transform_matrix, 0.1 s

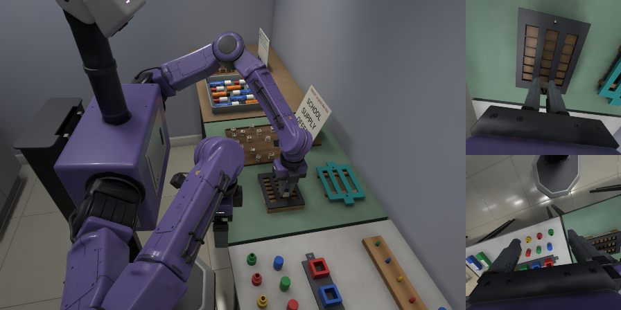R 298 -199 236, 0 0 -100, 0 100 0, 94. L 508 32 75, 0 0 -100, 99 12 0, 17. Base. Camera 307 -588 819, 3 73 -69, 100 -3 1
right matrix: -1.000 0.000 0.000 0.298 0.000 1.000 0.000 -0.199 0.000 0.000 -1.000 0.236; gripper: 0.094
left matrix: -0.125 0.992 -0.001 0.508 0.992 0.125 -0.003 0.032 -0.003 -0.002 -1.000 0.075; gripper: 0.017
base: 0.000 0.000 0.000

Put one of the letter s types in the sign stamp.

right matrix: -1.000 -0.001 0.000 0.298 -0.001 1.000 0.000 -0.199 0.000 0.000 -1.000 0.236
left matrix: -0.127 0.992 -0.001 0.508 0.992 0.127 -0.004 0.032 -0.004 -0.001 -1.000 0.074; gripper: 0.011
